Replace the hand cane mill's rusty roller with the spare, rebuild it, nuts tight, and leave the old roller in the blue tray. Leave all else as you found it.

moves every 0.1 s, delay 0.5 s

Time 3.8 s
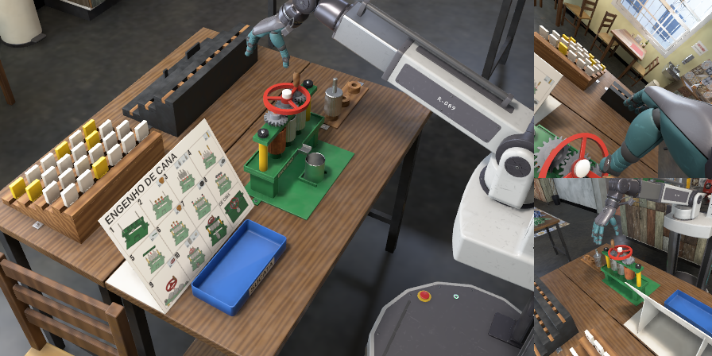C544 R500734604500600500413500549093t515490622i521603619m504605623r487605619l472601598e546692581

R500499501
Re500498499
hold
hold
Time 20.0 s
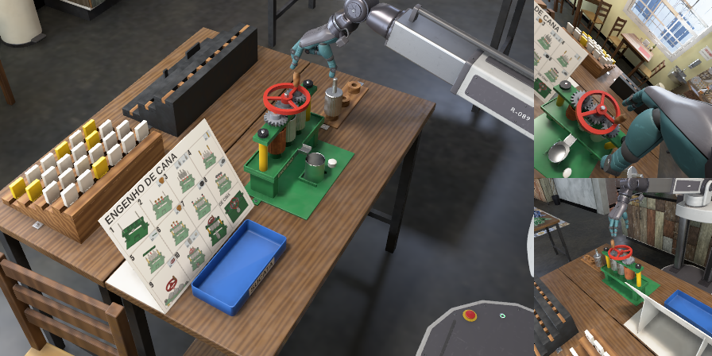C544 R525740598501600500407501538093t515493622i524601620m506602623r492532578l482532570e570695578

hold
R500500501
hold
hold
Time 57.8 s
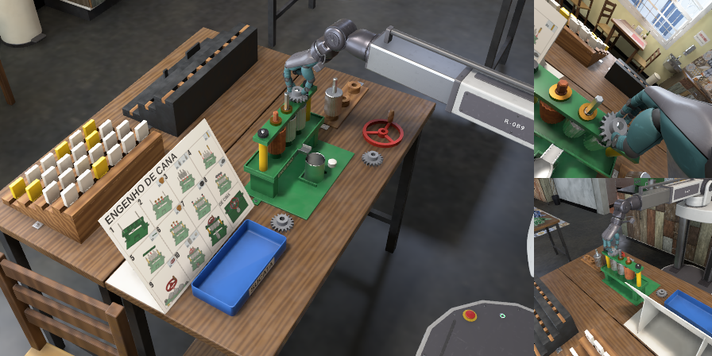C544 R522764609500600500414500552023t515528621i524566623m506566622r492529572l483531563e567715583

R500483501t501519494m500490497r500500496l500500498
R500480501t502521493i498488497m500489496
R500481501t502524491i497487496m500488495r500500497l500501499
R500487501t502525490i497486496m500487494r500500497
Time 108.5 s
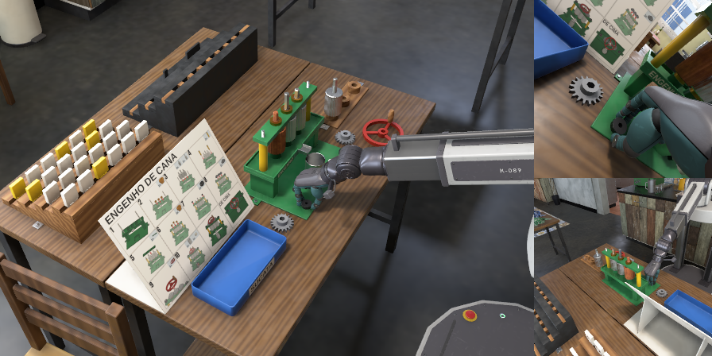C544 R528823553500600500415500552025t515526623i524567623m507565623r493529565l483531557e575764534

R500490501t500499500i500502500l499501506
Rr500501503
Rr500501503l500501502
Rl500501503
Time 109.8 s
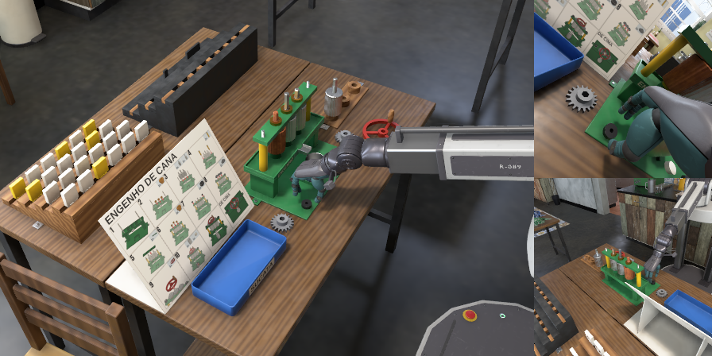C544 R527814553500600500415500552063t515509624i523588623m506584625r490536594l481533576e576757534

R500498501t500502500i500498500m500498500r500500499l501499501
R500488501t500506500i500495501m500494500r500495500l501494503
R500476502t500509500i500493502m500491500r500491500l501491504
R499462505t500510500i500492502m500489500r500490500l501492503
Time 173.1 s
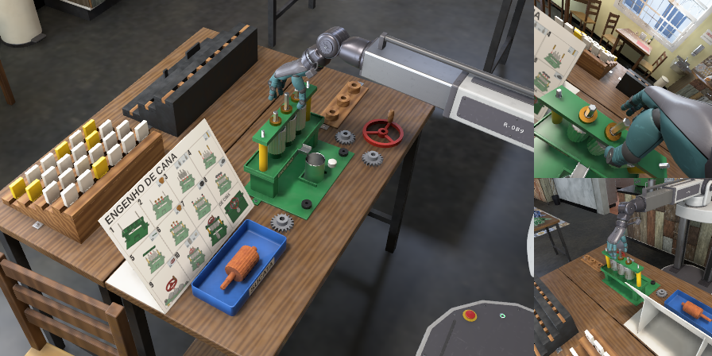C544 R513764596494599490413500549086t515497623i523599621m505597624r489554608l476563605e563716577

R501496501t500505500i500497501m500495500r501499496l502499496
R502489501t500508500i500494502m500492500
R506483502t500511500i500491502m500489500
R513481504t500511500i500490502m500489500
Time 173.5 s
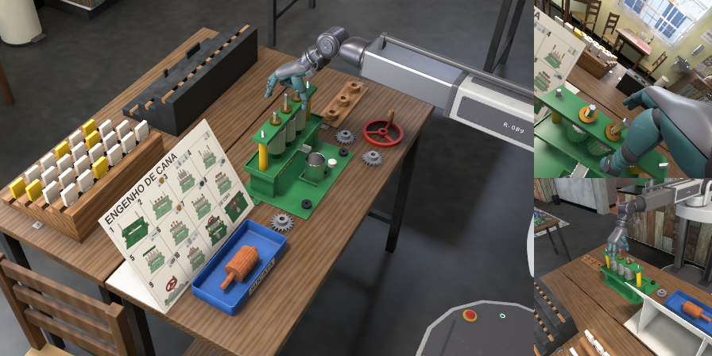C544 R513764596494599490413500549093t515490622i524603619m506605623r490532582l480533575e563716577

R518481505501501499500t500511500i500491502m500489500
R521478506502501499500t500511500i500492501m500489500
R521481506t500509500i500491501m500489500
R517487505501500499500t500507500i500490500m500489500
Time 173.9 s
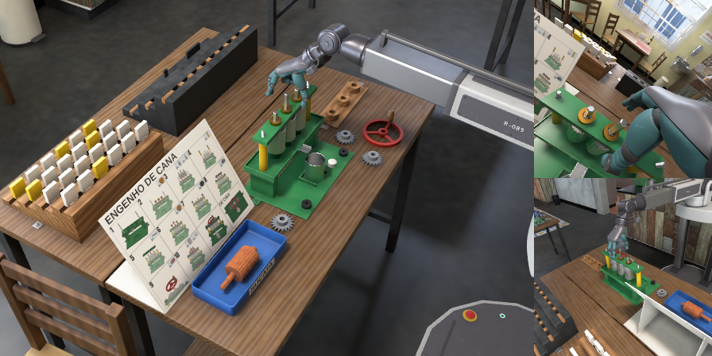C544 R514760597494599490413500549085t515498622i524597621m506597623r491531578l482532571e564712577

R513493504t500505500i500490500m500495500
R513497504t500505500i500495500m500495500
R517501505501500499500t500506500i500496500m500496500
R524506507502500499500t500498500m500498500
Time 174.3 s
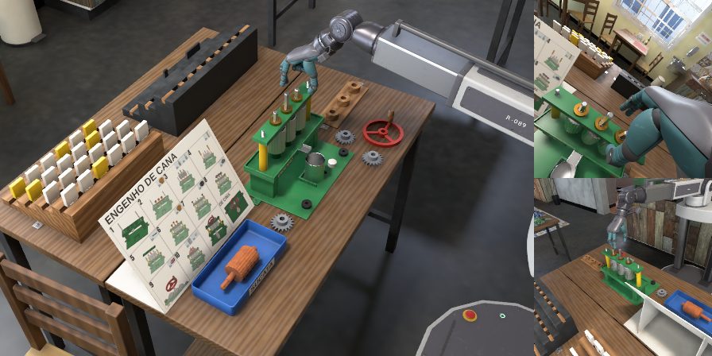C544 R523751599495600492413499550059t515511622i524586623m506583623r492531578l482532571e572705578

R531513509502501499500t501509498i500491499m500493498r500499497l501500498
R538519510502501498500t500498500i500498500m500499500r499500500l501500500
R538528510502501498500t500502500
R532537508502501498500t499501500i500501500m500501500r500500501
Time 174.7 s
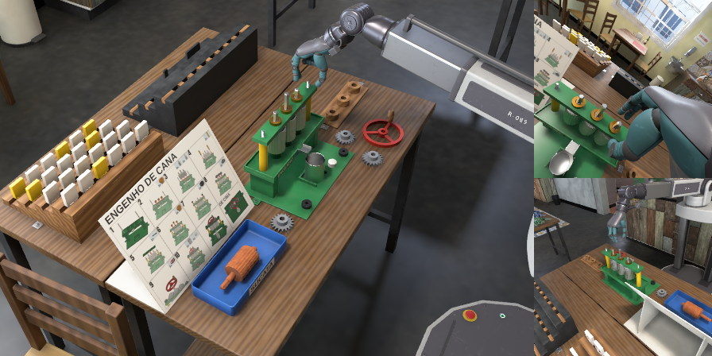C544 R531749601496600494413500550043t515518622i524577623m506575623r492531578l482532571e577703578

R523544506t501515497i499493499m500494498r500499497l501500498
R515548505501500499500t499500500i500501500m500501500r500500499l500501500
R511550504t500497501
R510550503501500499500r500501501
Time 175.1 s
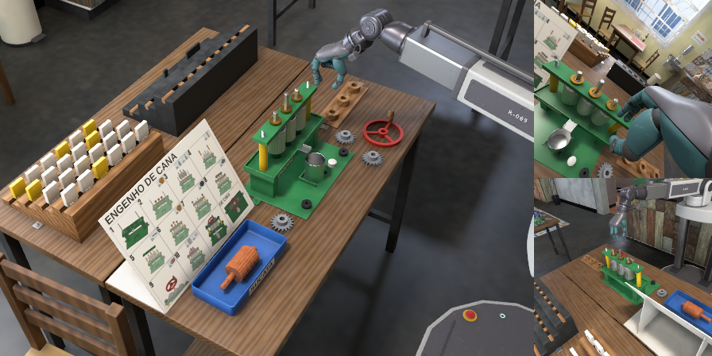C544 R545757604498600497414500551039t516519622i524573623m506573622r491531578l482532570e591710579

R509550503m500502501l501500501
R509550503
R509549502501501500500
R507547502
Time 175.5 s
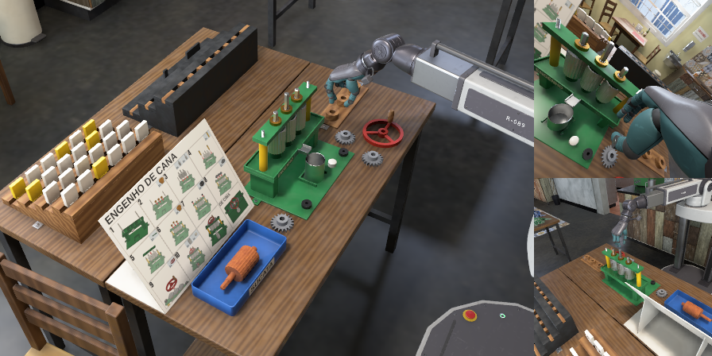C544 R554781607499600498414500551036t515522622i523573623m506573622r491531578l481532570e598727579

R504540501
R502529501
R501517501
R500507500
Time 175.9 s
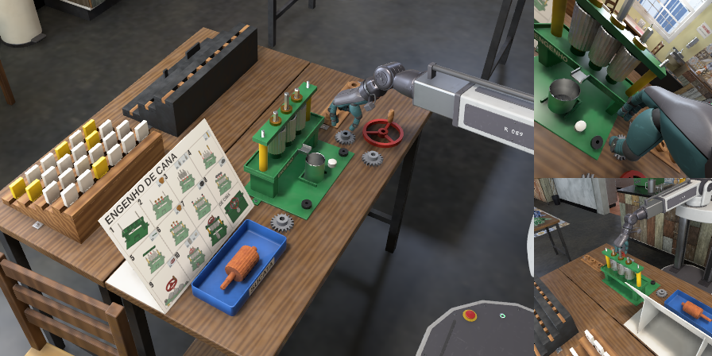C544 R558803608500600500414500552039t515521622i524574623m506574623r491532578l482532570e601746580

hold
hold
hold
hold
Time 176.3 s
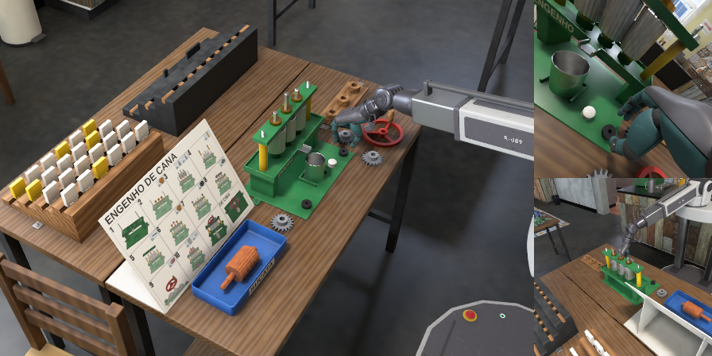C544 R559814608500600500414500552039t515521622i524574623m506574623r491532578l482532570e602757580

R500510501500499499500
R500519501
R500520502
R500517501
R499509500
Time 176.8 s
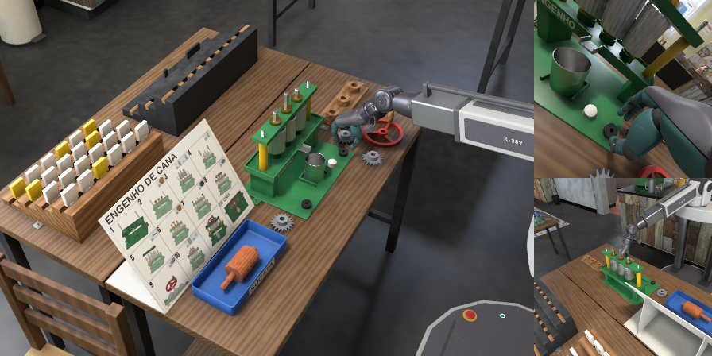C544 R559814608500600500414500552039t515521622i524574623m506574623r491532578l482532570e602757580

hold
R500500500
hold
Rt500503500i500499500m500498500
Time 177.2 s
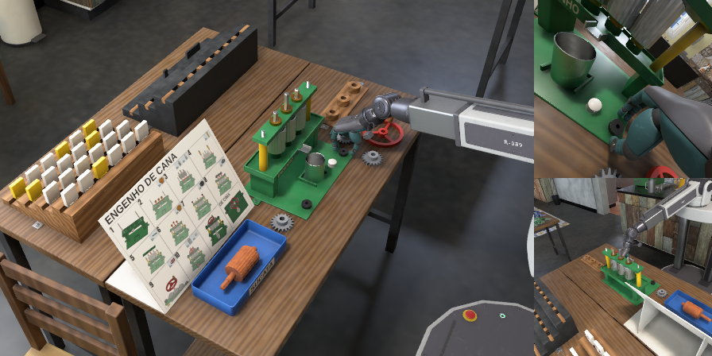C544 R559822608500600500414500551039t515521622i524574623m506574623r491532578l482532570e601764581

Rt500506500i500496500m500495500
Rm500495500
Rt500505500i500496500m500495500
Rt500504500i500496500m500495500
Rt500504500i500496500m500495500
Rt500504500i500496500m500495500
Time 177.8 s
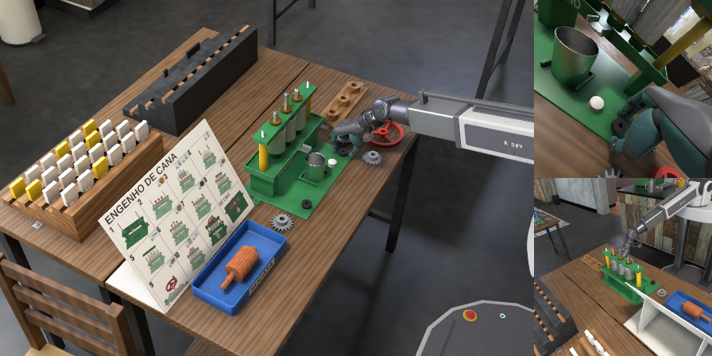C544 R559823608500600500414500551037t515522622i524574623m506573623r491532578l482532570e601764580

Rt500502499i500499500m500499499
Rt500507497i500498499m500497498r500499498l501500499
Rt501513496i499495499m500495498r500499496l502499496
Rt501514496i499494499m500493498
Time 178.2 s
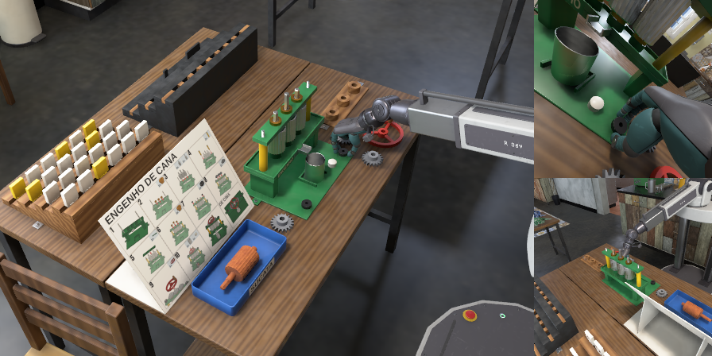C544 R559823608500600500414500551025t515528622i524568623m506567623r491532578l482532570e601764580

Ri499493499r500499496l502499496
Rm499492497r500499496l502499496
Rr500499496l501499496
Rr500499496l501499496
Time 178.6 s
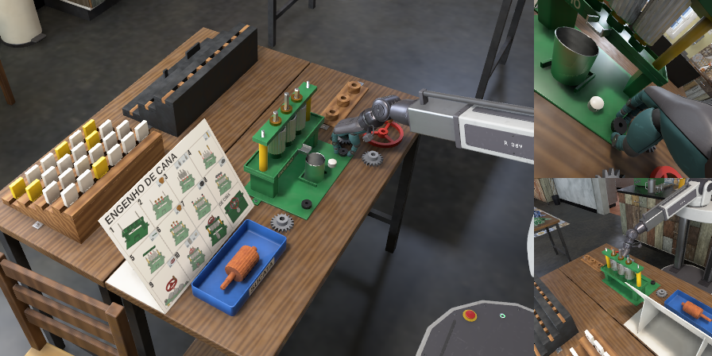C544 R559823608500600500414500551023t515529621i524568623m506566623r491531577l482532569e601764580

R500499501r500499496l501500497
R500494501m500493498r500499496l501500497
R500488500r500499496
R499486500
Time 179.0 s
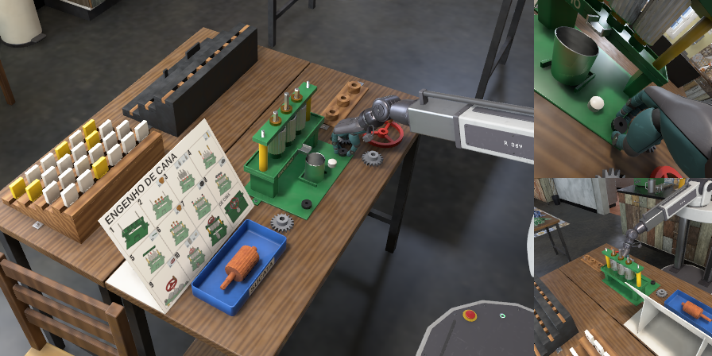C544 R559823608500600500414500551022t516530622i524567623m506566623r492530573l483530564e601764580

R499487501r500500496l500501499
R500493501
hold
Rr500500497l500500499
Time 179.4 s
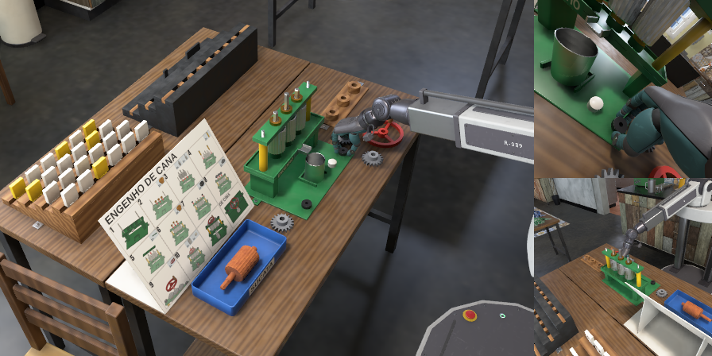C544 R559820608500600500414500551022t516530622i524567623m506565623r492529569l484530559e601762580

hold
hold
R497490501
R495478503
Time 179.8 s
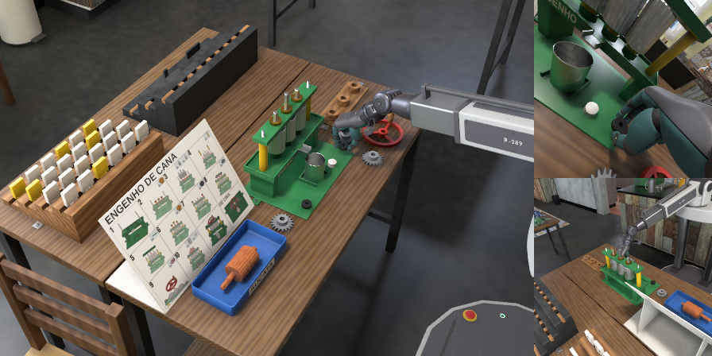C544 R559817608500600500414500551022t516530622i524567623m506565623r492529565l483531557e601759580

R492466505500499500500
R490458505
R489453506500499500500
R488452506
R488452506500499500500
R488451506
